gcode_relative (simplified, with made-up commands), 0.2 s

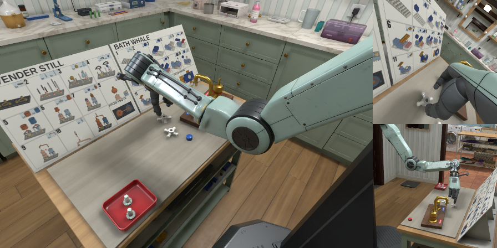R 380 -547 76, -3 -4 -100, -67 -74 5, 29, tips 19 23 149, 20 89 150, 8 52 90, -13 48 80. Base. Camera 466 115 561, -20 -73 -65, -97 23 4

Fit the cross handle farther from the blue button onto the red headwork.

G91 G1 X0.2 Y0.0 Z-19.3 A0.0 B0.0 C0.5 S22.2
M100 (thumb) 0.0 1.5 0.0
M100 (index) 0.1 -3.6 0.0
